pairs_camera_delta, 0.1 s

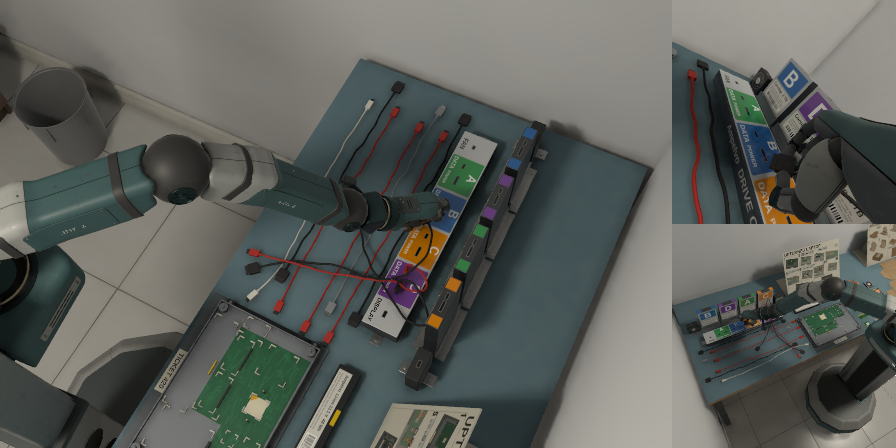R 181 -6 1525, 30 35 89, 92 -35 -17, 8, tips 13 31 106, 18 64 108, 6 45 62. Base. Camera 1431, -7 -44 -89

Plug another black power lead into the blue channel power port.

position x=+3 y=-7 z=+2 rotation rx=+7.0 ry=-0.2 rz=+6.3 grip=-8 thumb thumb_x=+1 thumb_y=+7 thumb_z=-3 index index_x=+1 index_y=-7 index_z=-3 middle middle_x=+0 middle_y=+0 middle_z=+0 | base forward=+0 left=+0 turn_left=+0.0
